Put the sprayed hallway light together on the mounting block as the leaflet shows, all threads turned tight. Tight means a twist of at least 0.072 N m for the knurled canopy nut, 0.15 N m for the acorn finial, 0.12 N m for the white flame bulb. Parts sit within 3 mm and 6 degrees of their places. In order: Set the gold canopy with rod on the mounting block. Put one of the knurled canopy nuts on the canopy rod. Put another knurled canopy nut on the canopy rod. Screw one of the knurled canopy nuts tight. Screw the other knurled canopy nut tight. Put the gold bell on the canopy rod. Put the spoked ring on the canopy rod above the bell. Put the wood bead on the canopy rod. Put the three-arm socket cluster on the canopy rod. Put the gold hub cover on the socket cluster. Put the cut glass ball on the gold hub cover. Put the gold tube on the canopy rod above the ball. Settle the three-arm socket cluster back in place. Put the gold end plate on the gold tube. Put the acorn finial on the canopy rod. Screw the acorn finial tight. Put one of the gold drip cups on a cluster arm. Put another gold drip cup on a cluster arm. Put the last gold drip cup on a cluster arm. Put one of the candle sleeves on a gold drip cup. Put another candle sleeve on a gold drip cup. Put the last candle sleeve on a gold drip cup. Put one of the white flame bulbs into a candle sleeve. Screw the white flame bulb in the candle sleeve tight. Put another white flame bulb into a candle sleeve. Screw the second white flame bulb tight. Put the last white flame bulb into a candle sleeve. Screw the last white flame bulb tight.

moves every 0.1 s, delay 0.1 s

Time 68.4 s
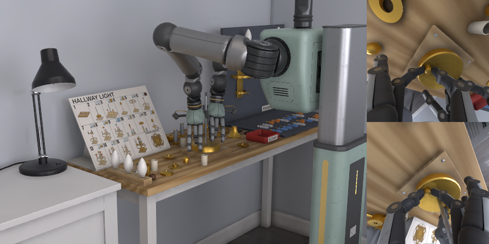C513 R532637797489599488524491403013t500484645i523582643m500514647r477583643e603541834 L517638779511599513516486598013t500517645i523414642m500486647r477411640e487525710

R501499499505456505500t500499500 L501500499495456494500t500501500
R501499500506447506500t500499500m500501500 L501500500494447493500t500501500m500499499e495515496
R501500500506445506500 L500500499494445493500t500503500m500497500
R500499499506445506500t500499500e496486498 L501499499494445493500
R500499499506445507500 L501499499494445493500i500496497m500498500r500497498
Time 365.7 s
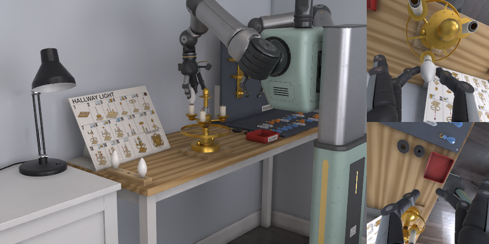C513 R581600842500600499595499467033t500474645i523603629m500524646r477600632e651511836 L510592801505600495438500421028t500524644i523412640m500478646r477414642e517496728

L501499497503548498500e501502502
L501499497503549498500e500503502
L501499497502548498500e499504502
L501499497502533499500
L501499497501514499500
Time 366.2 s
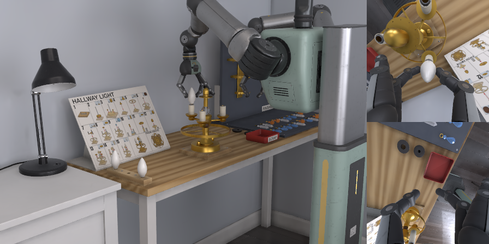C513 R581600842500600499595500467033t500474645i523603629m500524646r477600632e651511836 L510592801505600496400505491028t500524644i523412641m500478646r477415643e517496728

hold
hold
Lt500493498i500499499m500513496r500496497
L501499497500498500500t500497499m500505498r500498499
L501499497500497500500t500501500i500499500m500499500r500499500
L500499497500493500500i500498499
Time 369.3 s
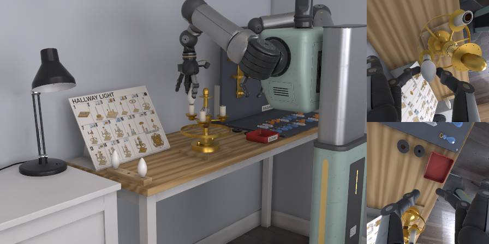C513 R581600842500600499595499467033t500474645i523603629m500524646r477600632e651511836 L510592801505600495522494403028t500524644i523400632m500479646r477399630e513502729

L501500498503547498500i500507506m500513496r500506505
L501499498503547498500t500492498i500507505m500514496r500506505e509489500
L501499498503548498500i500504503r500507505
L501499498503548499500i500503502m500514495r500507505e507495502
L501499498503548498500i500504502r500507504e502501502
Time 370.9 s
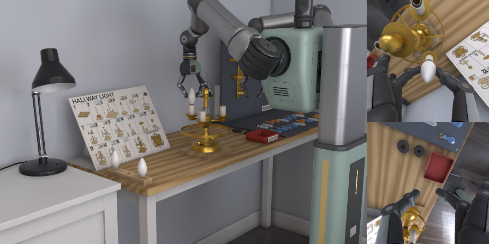C513 R581600842500600499595499467033t500474645i523603629m500524646r477600632e651511836 L510592801505600495400505494026t500523644i523419644m500480646r477422645e518495728

Li500503501
hold
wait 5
L501499498500499500500t500497499m500507498
L501500498500498500500t500501500m500500501
L501500498500498500500m500499500e496507501
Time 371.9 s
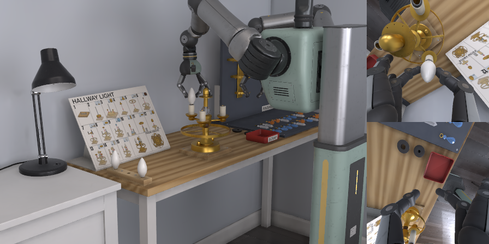C513 R581600842500600499595499467033t500474645i523603629m500524646r477600632e651511836 L510592801505600495400505493027t500524644i523422645m500479646r477422645e518495728

L500500497500494500500e494509502
L500500498499478500500t500501500m500499499
L500499499498461501500t500502500i500498499m500498500r500498499
L500499499498453502500t500503500m500496500
L500499498498451502500t500503500m500497500
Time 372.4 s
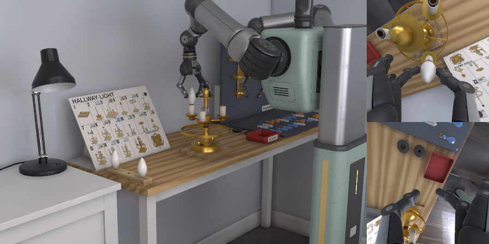C513 R581600842500600499595499467033t500474645i523603629m500524646r477600632e651511836 L510592801505600495412503453032t500526644i523422645m500477647r477422644e513501729

L500500498498451502500e497510504
L500500498497450502500t500501500i500490495m500499500r500491495
L500499498497451502500i500484491m500499500r500488493e501506504
L500499498498451502500i500484490r500483490e500503502
L500499498498452502500t500500501i500487491m500499500r500488493e502500502
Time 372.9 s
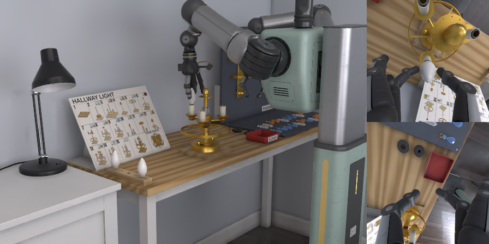C513 R581600842500600499595500467033t500474645i523603629m500524646r477600632e651511836 L510592801505600495483496402037t500528644i523410638m500474647r477412639e512504729

L500499498498450502500i500491493r500492495e502501502
L500499498498451502500r500494495e501503503
L500500498498455501500
L500500498499471501500i500498499r500497497
L500499498500490500500
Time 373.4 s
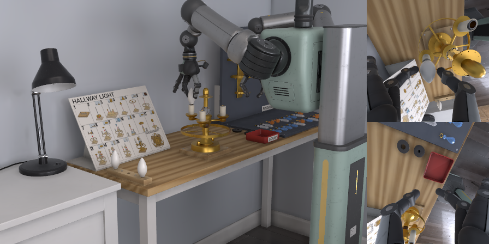C513 R581600842500600499595500467033t500474645i523603629m500524646r477600632e651511836 L510593801506600496563493423037t500528645i523398630m500473647r477399630e510506729

L500499498500498500500r500499499
hold
Lt500498500m500502500
L500499499500501500500t500494500m500505500
L500499499500502500500
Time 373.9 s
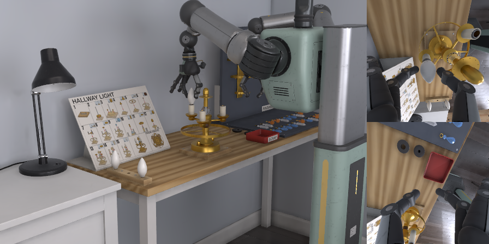C513 R581600842500600499595499467033t500474645i523603629m500524646r477600632e651511836 L510592801505600495567493426036t500528645i523399631m500474647r477398629e511506730

L501499498500503500500t500498500m500501500
L501499498501504500500t500496498i500499499m500505498r500502502
L500499498501511500500t500493497i500502502m500511496r500505504
L500499498501520499500t500494498i500506505m500510497r500506505
L500499499501528499500t500497499i500507505m500504499r500506505e508493501
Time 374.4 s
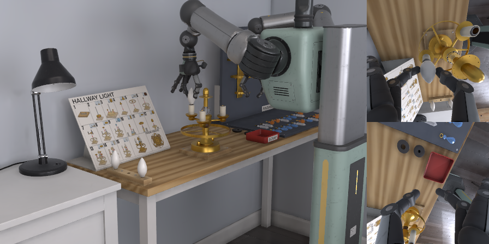C513 R581600842500600499595499467033t500474645i523603629m500524646r477600632e651511836 L510592801505600496559493420029t500524645i523400632m500478646r477400631e511505729

L501499499502530499500t500496499m500506499r500506505
L501499498502524499500t500494498i500504503m500507498r500507505
L501499498501516499500t500497499i500506504m500505499r500507504
L500499498501512499500m500504499r500505503
L500499498501511499500t500497500i500502501m500505499r500505503
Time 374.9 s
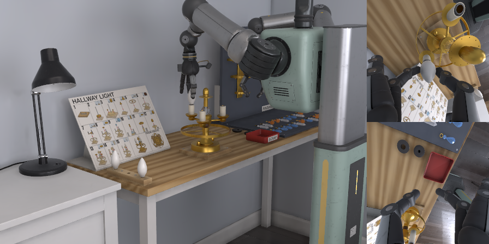C513 R581600842500600499595499467033t500474645i523603629m500524646r477600632e651511836 L510592801505600496517495402028t500524644i523410639m500478646r477411639e513502729

L500499498500511500500i500501500
L501499498500513500500i500501500r500502501
L501499499501521499500t500496499i500502501m500506499
L500499498502529499500
L500499498502533499500e507492500
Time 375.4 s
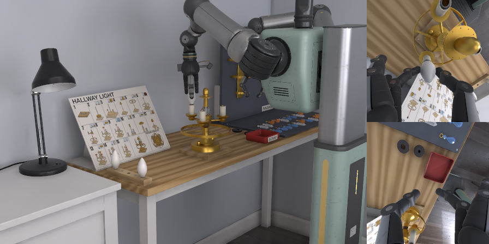C513 R581600842500600499595499467033t500474645i523603629m500524646r477600632e651511836 L510592801505600495493496400028t500524645i523413640m500478646r477414641e514500729

L500500498502533499500t500495499i500502501m500508498
L501500498502534498500t500493498i500504502m500510497r500503502
L502500498502533498500i500505503m500512496r500505503e503500502
L501499498501525499500i500505503m500510497r500506503
L500499498501516500500t500496499i500502501m500505498r500502501
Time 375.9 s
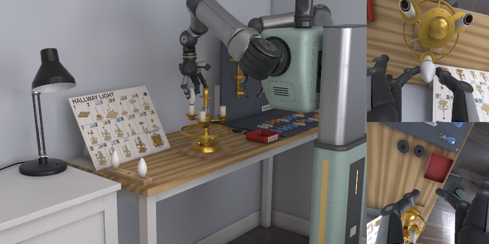C513 R581600842500600499595499467033t500474645i523603629m500524646r477600632e651511836 L510592801506600495433500426026t500523645i523417643m500479646r477417643e517496728

L500499499501512500500t500495499i500499500m500506498r500499499
L500499498501511499500t500494499i500499500m500508498r500499499e498505503
L500499498501511499500t500493498i500502500m500510497r500501500
L500500498501511500500t500492498i500501500m500511497r500502501
L500499498500499500500t500491497i500502501m500513496r500503502
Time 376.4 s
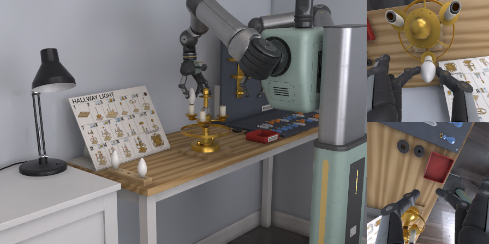C513 R581600842500600499595499467033t500474645i523603629m500524646r477600632e651511836 L510592801506600496418502443027t500523645i523420644m500479646r477419643e516496728

Li500502501
hold
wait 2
Lt500494498i500501500m500510497r500501500
L501500499500501501500m500509497
Lt500495499
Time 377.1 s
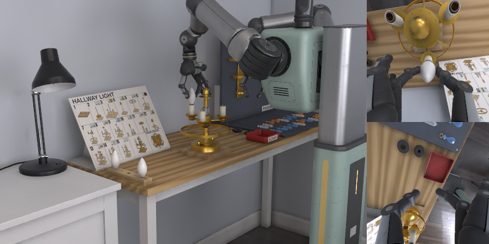C513 R581600842500600499595499467033t500474645i523603629m500524646r477600632e651511836 L510592801506600496420502441026t500523645i523422645m500479646r477422645e516497728

L501499498500503500500i500499500m500508498r500499500
L500500498501508500500t500494498
L500500498501514500500t500493498m500509498
L500499498501516499500t500491497m500511496e500504503
L500500498501515499500t500490497i500501500m500514495
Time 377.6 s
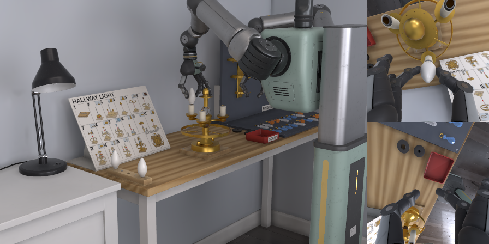C513 R581600842500600499595500467033t500474645i523603629m500524646r477600632e651511836 L510592801505600496412502453027t500523645i523421645m500479646r477422645e517496728

L500500499500510499500t500489496m500516494r500501500
L501499499500504500500t500488496m500518494
Lt500486496m500520493
hold
Lt500490497m500515495
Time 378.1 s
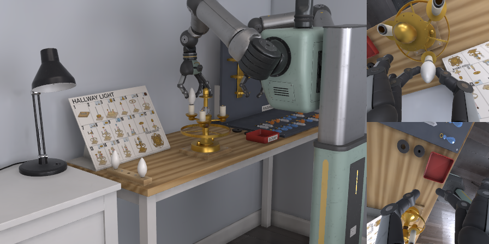C513 R581600842500600499595499467033t500474645i523603629m500524646r477600632e651511836 L510592801505600495407503463028t500524645i523422645m500479646r477423645e517496728

Lt500497499m500505499
Lt500501500m500499500
L500499498
L500498498m500499500
Lt500501500m500499500
L500497499t500503500m500497500
L500488498t500506500i500492496m500494500r500492496
L500477498t500506500i500484491r500486492
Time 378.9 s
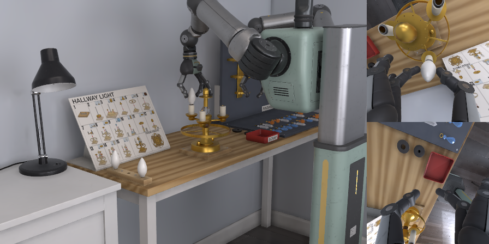C513 R581600842500600499595499467033t500474645i523603629m500524646r477600632e651511836 L510590801505600495407503463035t500528645i523421644m500475646r477421644e517495728

L500466498t500504500i500483491r500486492
L497461497t500501500i500488492r500487492
L481467493i500490492r500490493
L463482488501499501500i500493494r500491493
L451499478502497501500r500493495e477505487
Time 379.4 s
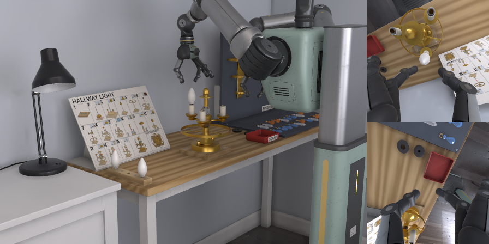C513 R581600842500600499595500467033t500474645i523603629m500524646r477600632e651511836 L502574799504600496407503463042t500531645i523401631m500471646r477402633e520489724

L449511467502497501500i500497498e462512479
L452521457501497501500e455515469
L459525453501497502500e458513463
L464527450502497502500e460513458
L468528450502497501500e463517456
